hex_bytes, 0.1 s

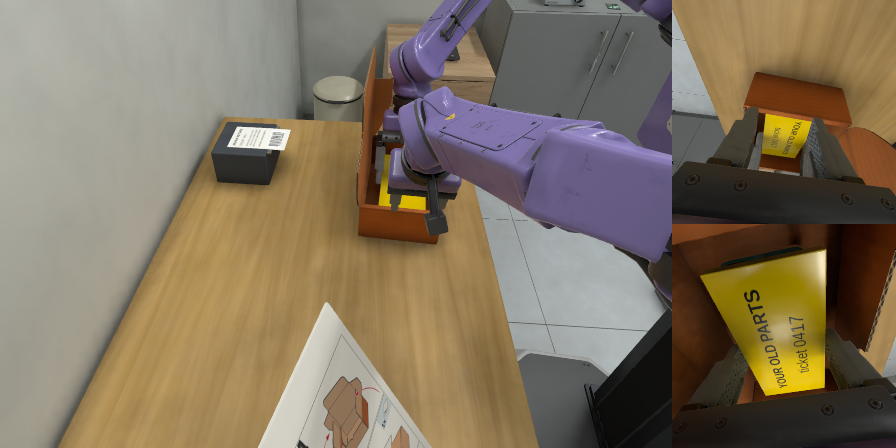R 131 514 672, -3 96 -28, 99 -1 -14, 83. L 129 457 533, 6 90 43, -99 0 14, 55. Base. Camera 566, 0 69 73, 100 0 0

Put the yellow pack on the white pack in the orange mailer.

8047F78078008008000028008008008008008006B4800800800
